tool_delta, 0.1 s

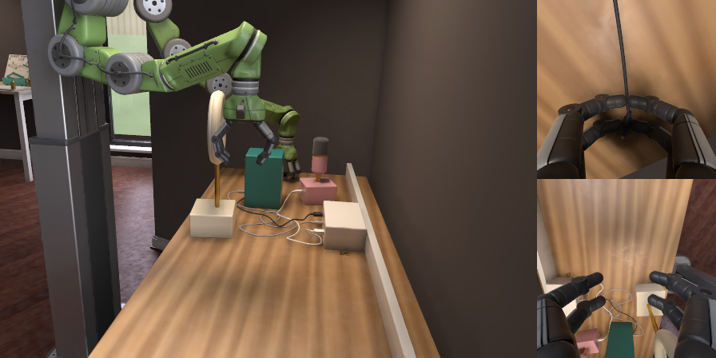R -47 263 966, 0 100 0, -100 0 2, 60, tips 19 -38 138, 18 38 139, -18 38 139, -18 -39 139. L 86 534 1676, 0 100 0, -74 0 67, 0, tips 18 7 131, 18 -7 131, -18 -13 130, -18 13 130. Base. Camera 1292, 1 30 95, 100 -4 0

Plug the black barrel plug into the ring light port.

R500500500500500500499t500499500i500500500m500500500r500500500 L501501503500500500501t500490492i500517487m500516490r500484490 B500500500
